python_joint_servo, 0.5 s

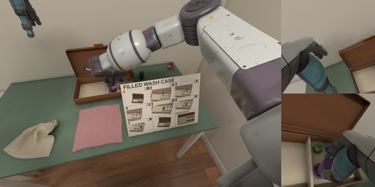R joints 118 24 -120 93 55 -75 123, 809 -84 103, 7 4 -100, 76 -65 2, 29, tips 21 32 153, 30 83 155, 5 81 154. L joints 96 27 -38 89 43 -104 34, 850 171 476, 0 0 -100, -100 0 0, 119, tips 22 14 152, 30 -130 154, 6 -130 154. Torso joints 490. Base. Head -23 48. Camera 183 -31 653, 62 -26 -74, -39 -92 0
right.servo_j([2.056, 0.421, -2.102, 1.631, 0.964, -1.310, 2.151])
right.gripper.move(0.029)
right.move_thumb(0.021, 0.032, 0.153)
right.move_index(0.030, 0.083, 0.155)
right.move_middle(0.005, 0.081, 0.154)
left.servo_j([1.678, 0.478, -0.661, 1.552, 0.749, -1.815, 0.585])
left.gripper.move(0.119)
left.move_thumb(0.022, 0.014, 0.152)
left.move_index(0.030, -0.130, 0.154)
left.move_middle(0.006, -0.130, 0.154)
torso.move(0.490)
base.move(0.000, 0.000, 0.000)
head.move(-0.402, 0.836)

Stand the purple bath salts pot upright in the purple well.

right.servo_j([2.036, 0.409, -2.100, 1.604, 0.954, -1.301, 2.148])
right.gripper.move(0.015)
right.move_thumb(0.023, 0.051, 0.148)
right.move_index(0.029, 0.069, 0.151)
right.move_middle(0.006, 0.076, 0.152)
